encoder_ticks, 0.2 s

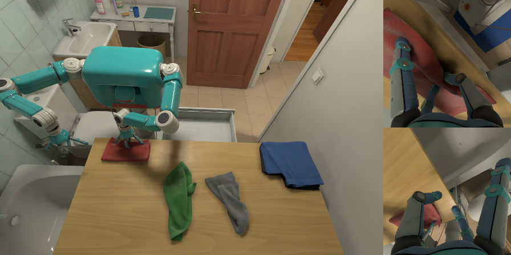R joints 79 67 -68 117 87 -83 -128, 445 -241 1000, 17 4 -98, -95 -25 -17, 31, tips 0 -22 123, 96 0 109, 0 22 123, -96 0 108. L joints 85 21 -93 117 -117 80 -62, 319 15 854, 24 0 -97, -97 -1 -24, 3, tips 0 -3 120, 86 0 117, 0 -19 122, -86 0 117. Torso joints 450. Base. Camera 883 376 1881, -57 2 -82, -3 100 4
2945,2816,1274,3377,3041,1104,593,31,0,-22,123,96,0,109,0,22,123,-96,0,108,3019,2284,986,3375,720,2956,1344,3,0,-3,120,86,0,117,0,-19,122,-86,0,117,450,0,0,2048

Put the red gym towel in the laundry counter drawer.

2945,2815,1274,3376,3042,1103,592,30,0,-22,123,96,0,109,0,22,123,-96,0,108,3016,2285,986,3371,727,2951,1337,0,0,-23,102,82,0,119,0,18,95,-85,0,118,450,0,0,2048
